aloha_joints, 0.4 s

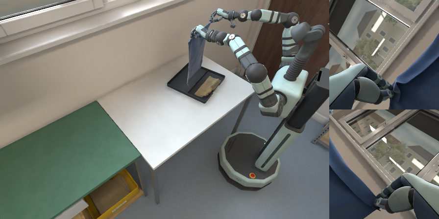R joints 159 21 42 85 28 4 -27, 637 -123 1258, 69 12 -71, 70 12 70, 0, tips 12 31 105, 14 42 105, 2 39 105, -10 38 103. L joints 154 24 51 84 35 7 -32, 638 115 1259, 69 -12 -71, -70 12 -70, 0, tips 11 -31 105, 18 -38 104, 5 -41 107, -11 -38 102. Torso joints 614. Base. Camera 146 1144 1875, 37 -54 -76, -83 -56 -1
[2.695, 0.421, 0.894, 1.471, 0.603, 0.115, -0.558, 0.00, 0.011, -0.031, 0.105, 0.018, -0.038, 0.104, 0.005, -0.041, 0.107, -0.011, -0.038, 0.102, 2.773, 0.367, 0.733, 1.492, 0.486, 0.068, -0.467, 0.00, 0.012, 0.031, 0.105, 0.014, 0.042, 0.105, 0.002, 0.039, 0.105, -0.010, 0.038, 0.103, 0.614, 0.000, 0.000, 0.000]

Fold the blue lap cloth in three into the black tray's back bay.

[2.694, 0.425, 0.892, 1.471, 0.600, 0.114, -0.560, 0.00, 0.015, -0.051, 0.097, 0.016, -0.029, 0.100, 0.004, -0.033, 0.102, -0.011, -0.039, 0.102, 2.771, 0.362, 0.734, 1.489, 0.488, 0.068, -0.466, 0.00, 0.015, 0.052, 0.096, 0.017, 0.029, 0.099, 0.004, 0.035, 0.103, -0.010, 0.038, 0.103, 0.614, -0.006, -0.023, -0.003]
